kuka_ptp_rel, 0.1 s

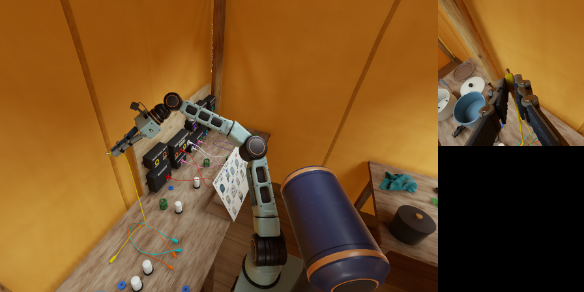R joints 62 52 98 66 -21 66 -41, 654 -8 629, 51 66 -55, 79 -61 0, 12. Torso joints 423. Base. Camera 57 454 1184, 29 -73 -61, -91 -40 5

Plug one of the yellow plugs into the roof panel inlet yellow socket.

PTP_REL {A1 -0.46, A2 -1.47, A3 0.47, A4 -2.46, A5 0.95, A6 0.25, A7 0.96}
GRIP(0.0)
